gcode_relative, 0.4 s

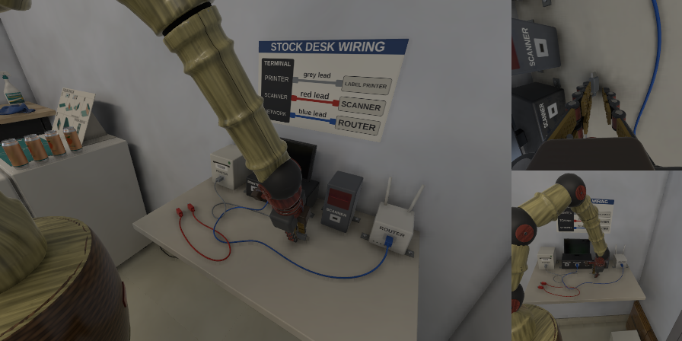R 650 -106 29, 42 24 -87, -75 -44 -49, 20. Base. Camera 312 -476 483, 43 77 -47, 87 -49 1

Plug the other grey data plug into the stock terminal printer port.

G91 G1 X10.9 Y6.5 Z-3.7 A-2.8 B5.2 C0.0 S20.2
